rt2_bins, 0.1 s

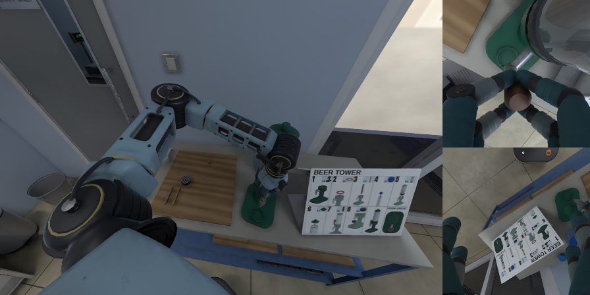R 364 -192 613, 0 0 -100, 0 100 0, 112, tips 19 -66 131, 19 66 131, -19 66 131, -19 -66 131. L 440 123 242, 15 6 -99, 90 -42 11, 0, tips 19 6 129, 19 -6 129, -19 -5 129, -19 6 130. Base. Head 41 42. Camera 116 54 707, 55 49 -68, 66 -75 0

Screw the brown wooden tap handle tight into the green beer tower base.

0 128 128 128 128 128 128 0 128 128 128 128 128 128 128 128 128 128 128 128 129 128 128 121 127 170 219 128 128 128 128 128 128 128 128 128 128 128 128 128 128 128 128 128
